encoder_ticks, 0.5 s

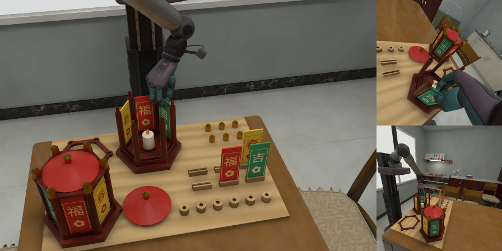R joints 31 81 45 122 53 -77 -22, 418 11 978, -1 6 -100, 59 -81 -5, 0, tips 17 43 122, 22 58 122, 4 57 121, -10 40 66, -21 39 60. Torso joints 955. Base. Camera 1427 -115 1756, -74 15 -65, 19 98 0
2397,2965,2563,3432,2654,1169,1796,0,17,43,122,22,58,122,4,57,121,-10,40,66,-21,39,60,955,0,0,2048

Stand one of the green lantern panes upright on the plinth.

2394,2971,2558,3427,2648,1170,1800,0,17,44,121,22,57,122,4,55,121,-10,41,65,-21,39,59,955,0,0,2048
